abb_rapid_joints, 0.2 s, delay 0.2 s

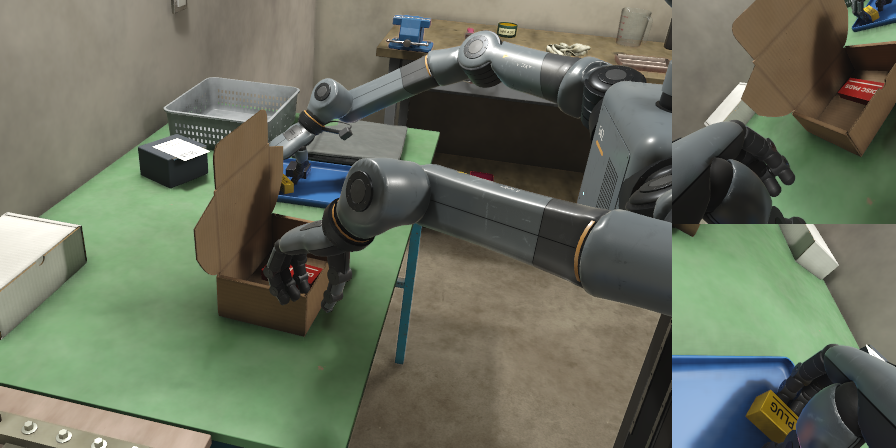R joints 80 62 -121 50 -7 34 96, 720 -389 883, 11 -13 -98, 77 64 0, 33, tips 17 22 124, 26 71 125, 6 71 124, -15 72 121. L joints 58 105 -57 134 88 -44 23, 516 259 1041, 1 0 -100, -88 47 -1, 31, tips 17 -23 123, 26 -70 124, 6 -70 125, -15 -70 121. Torso joints 644. Base. Camera 380 963 1548, 14 -86 -49, -98 -18 5
T_ROB_R: MoveAbsJ [79.6,61.6,-120.6,49.6,-6.6,33.6,95.9], vmax, fine, tool0;
T_ROB_R: g_MoveTo 32.6;
T_ROB_R: Set_thumb [17.0,22.2,123.6];
T_ROB_R: Set_index [25.7,71.4,125.0];
T_ROB_R: Set_middle [5.6,71.2,124.2];
T_ROB_R: Set_ring [-14.8,72.0,121.3];
T_ROB_L: MoveAbsJ [58.1,105.0,-57.1,133.6,87.5,-44.1,23.4], vmax, fine, tool0;
T_ROB_L: g_MoveTo 30.6;
T_ROB_L: Set_thumb [17.0,-23.0,123.3];
T_ROB_L: Set_index [25.7,-70.3,124.2];
T_ROB_L: Set_middle [5.6,-69.8,124.5];
T_ROB_L: Set_ring [-14.7,-70.3,121.3];
Set_torso [644.5];
Set_base [0.0,0.0,0.0];

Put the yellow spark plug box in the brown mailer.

T_ROB_R: MoveAbsJ [79.7,61.7,-120.6,49.7,-6.7,33.5,95.9], vmax, fine, tool0;
T_ROB_R: g_MoveTo 23.6;
T_ROB_R: Set_thumb [17.0,27.2,123.6];
T_ROB_R: Set_index [24.7,65.4,125.0];
T_ROB_R: Set_middle [5.6,67.2,124.2];
T_ROB_R: Set_ring [-14.8,66.0,121.3];
T_ROB_L: g_MoveTo 30.9;
T_ROB_L: Set_thumb [17.1,-23.1,123.3];
T_ROB_L: Set_index [25.2,-70.3,124.2];
T_ROB_L: Set_middle [5.6,-70.6,123.8];
T_ROB_L: Set_ring [-14.9,-70.4,121.2];
